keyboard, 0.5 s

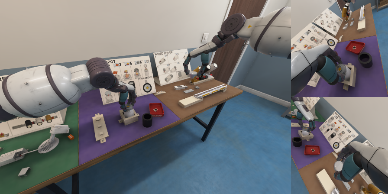R 284 226 600, 1 100 0, -82 1 58, 41, tips 22 27 154, 34 88 154, 9 88 154. L -97 362 453, -2 100 0, -43 -1 -90, 37, tips 22 -30 153, 33 -88 155, 8 -87 154. Base. Camera 1261, 0 56 83, 100 0 0

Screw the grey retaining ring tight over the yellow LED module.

R> x15 L> d1 w1 e42 x15 thumb -2 4 1 index 1 -1 0 middle 0 0 1
